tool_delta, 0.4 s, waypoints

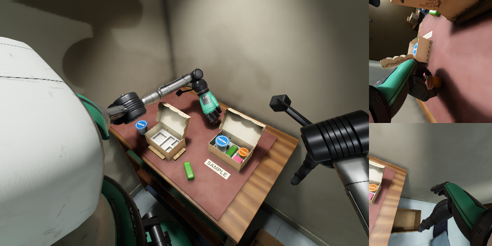R 266 391 206, 0 100 0, 89 0 45, 96, tips 15 -12 123, 21 106 124, 4 106 125, -13 107 122, -28 104 102. L 95 646 620, 41 91 5, -13 0 99, 19, tips 15 -22 124, 15 -70 125, 7 -43 72, -10 -40 64, -21 -39 58. Base. Camera 687, -5 73 68, 100 7 0

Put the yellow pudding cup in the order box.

R500500500 L498500495500500500485t500493499i501506499m500500495r500500496l501499497 B500500500
